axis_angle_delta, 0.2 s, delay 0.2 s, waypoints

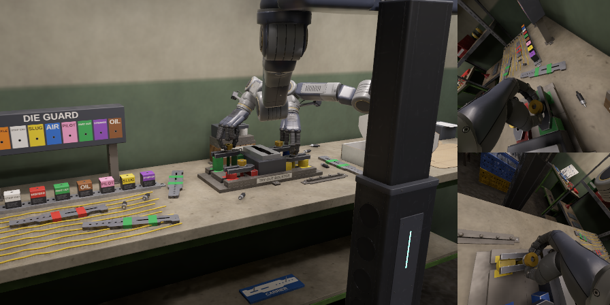R 459 -118 103, 0 0 -100, -84 55 0, 30, tips 15 24 124, 24 68 125, 7 68 125, -10 40 66, -22 39 60. L 561 107 123, 0 1 -100, 13 -99 -1, 29, tips 15 -25 124, 23 -69 125, 6 -69 125, -10 -40 66, -21 -39 59. Base. Camera -778 804 518, 85 -45 -27, -46 -89 1

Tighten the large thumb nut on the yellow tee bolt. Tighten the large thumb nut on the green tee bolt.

right position: 0.0 0.0 0.0; rotation: 0.00 -0.01 -1.00 10.8; gripper: 2.3; thumb: 0.0 0.5 -0.1; index: 0.0 -0.4 0.0; middle: 0.0 -0.4 -0.1; ring: 0.0 0.0 0.0; little: 0.1 0.0 -0.1
left position: 0.0 0.0 0.0; rotation: -0.04 0.00 -1.00 11.0; gripper: 1.1; thumb: 0.0 -0.9 -0.2; index: 0.0 0.5 0.0; middle: 0.0 0.5 0.0; ring: 0.0 0.0 -0.1; little: 0.0 0.0 -0.1
base: 0.0 0.0 0.0
